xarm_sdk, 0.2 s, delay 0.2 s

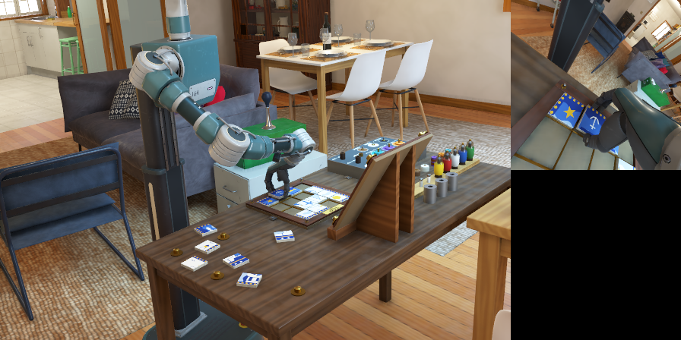R 289 160 816, 0 0 -100, -98 20 0, 50, tips 16 14 124, 23 80 125, 7 80 125, -10 42 56, -22 41 51. Base. Camera 1354 -1438 1605, -55 76 -34, 82 56 -7
arm.set_servo_cartesian([289.4, 160.2, 816.4, 179.9, -0.2, -101.6])
arm.set_gripper_position(444)
arm.move_thumb(15.9, 14.5, 124.2)
arm.move_index(23.5, 79.7, 125.3)
arm.move_middle(6.9, 79.5, 125.2)
arm.move_ring(-9.8, 42.5, 56.2)
arm.move_little(-21.8, 41.4, 51.2)
base.move(0.0, 0.0, 0.0)

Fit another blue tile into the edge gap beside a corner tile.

arm.set_servo_cartesian([290.3, 160.5, 812.2, 179.8, -0.1, -101.1])
arm.set_gripper_position(473)
arm.move_thumb(15.9, 13.3, 124.2)
arm.move_index(23.6, 82.2, 125.4)
arm.move_middle(6.9, 81.9, 125.2)
arm.move_ring(-9.9, 42.6, 55.9)
arm.move_little(-21.4, 41.5, 51.2)
base.move(0.1, -0.1, 0.0)
